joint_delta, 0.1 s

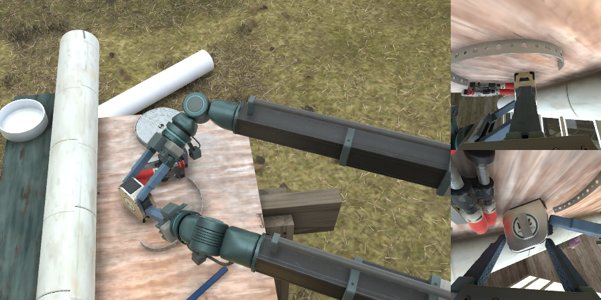R joints -2 195 227 61 -68 -53, 954 60 69, 34 82 -46, -76 53 38, 76. L joints 1 114 151 33 -41 -40, 897 94 47, 76 -34 -55, 41 91 -1, 0. Torso joints 429. Camera 496 651 1070, 23 -59 -77, -93 -36 0

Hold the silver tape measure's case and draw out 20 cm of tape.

R499500500495503498497 L500499499481483515540
